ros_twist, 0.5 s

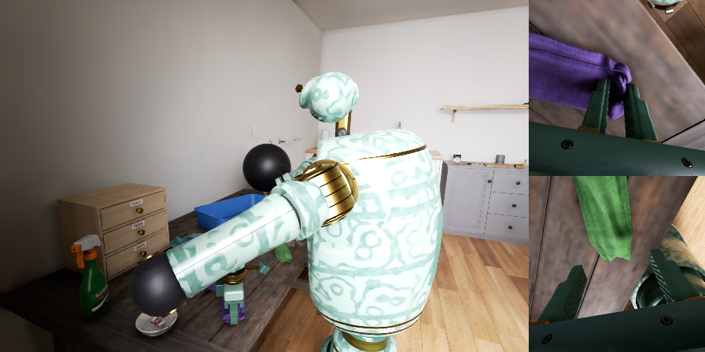R 320 -214 89, -1 -1 -100, -83 -56 2, 70. L 322 176 15, 5 -9 -99, -54 84 -10, 17. Base. Camera -47 774 539, 41 -89 -19, -91 -42 0

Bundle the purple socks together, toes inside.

right_twist: {linear: {x: 0.000, y: 0.000, z: 0.000}, angular: {x: 0.00, y: 0.00, z: 0.00}}
right_gripper: {position: 0.070}
left_twist: {linear: {x: 0.000, y: 0.001, z: -0.001}, angular: {x: 0.00, y: 0.00, z: 0.00}}
left_gripper: {position: 0.010}
cmd_vel: {linear: {x: 0.000, y: 0.000}, angular: {z: 0.000}}
